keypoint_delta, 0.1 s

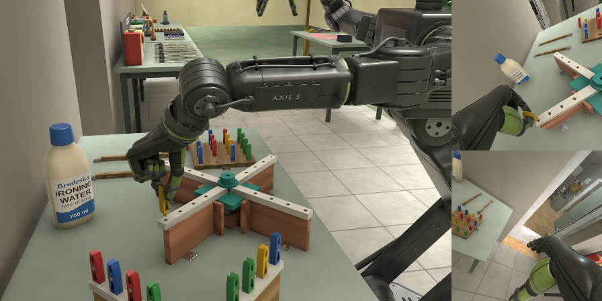R 175 81 1441, 0 100 0, -100 0 1, 96, tips 15 -12 123, 21 106 124, 4 106 125, -13 107 122, -28 104 102. L -104 323 610, 0 100 0, 81 0 -59, 0, tips 15 -38 124, 16 -58 125, 7 -45 63, -10 -42 56, -22 -41 51. Base. Camera 464, 0 38 93, 100 0 0

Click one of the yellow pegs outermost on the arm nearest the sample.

R500500500t500500500 L507502495492501509492499509t502484494i503517494m500500500r500500500l501500500 B500500500
